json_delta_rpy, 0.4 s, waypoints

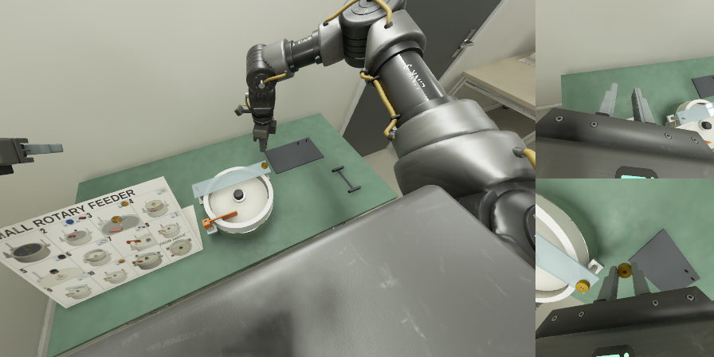R 567 -207 976, 0 0 -100, 84 -54 0, 24. L 589 329 1168, 67 -28 -68, -39 -92 0, 27. Base. Camera 116 -28 1476, 51 -22 -83, -40 -92 0

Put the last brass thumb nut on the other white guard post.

{"right": {"position": {"x": -29.9, "y": 114.6, "z": 27.0}, "rotation": {"roll": 0.2, "pitch": 0.3, "yaw": 28.2}, "grip": 0.00}, "left": {"position": {"x": -0.4, "y": 0.1, "z": 0.0}}}
